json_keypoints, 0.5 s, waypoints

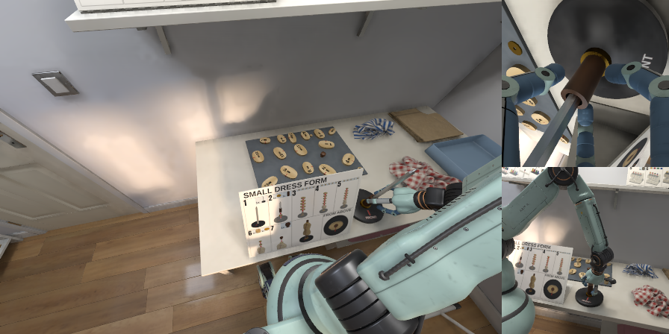R 196 -369 81, 42 15 -89, -74 63 -24, 46, tips 0 -31 147, 26 15 146, -27 16 146. Base. Camera 42 194 725, 55 -13 -82, -22 -97 0
{"arm": {"points": [145.3, -387.2, 188.5, 220.0, -389.4, 89.0, 171.1, -348.0, 73.2], "thumb": [0.0, -31.3, 147.0], "index": [26.5, 15.0, 146.3], "middle": [-27.0, 15.7, 146.3]}, "base": [0.0, 0.0, 0.000]}

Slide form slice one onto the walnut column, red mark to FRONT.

{"arm": {"points": [86.6, -407.9, 211.8, 158.6, -414.2, 110.5, 109.7, -372.9, 94.6], "thumb": [0.0, -31.4, 147.0], "index": [26.1, 14.5, 146.2], "middle": [-27.3, 15.6, 146.4]}, "base": [0.0, -0.2, 0.000]}
